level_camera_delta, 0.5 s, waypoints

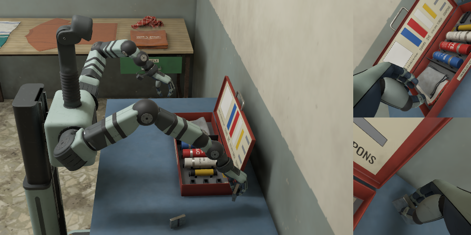R 259 1050 1216, 0 100 1, 97 0 -23, 6, tips 13 30 104, 16 49 105, 3 48 105, -10 46 102. L -28 907 1708, 9 100 -1, -99 9 9, 23, tips 13 -21 104, 18 -57 105, 3 -57 105, -11 -57 103. Base. Camera 1132, 1 52 86, 100 -3 0

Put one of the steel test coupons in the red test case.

R465479520500475501494t499523490i501485493m501492496r501498499 L499500500500500500501t500500500i500499500m500500500r500500500 B500500500
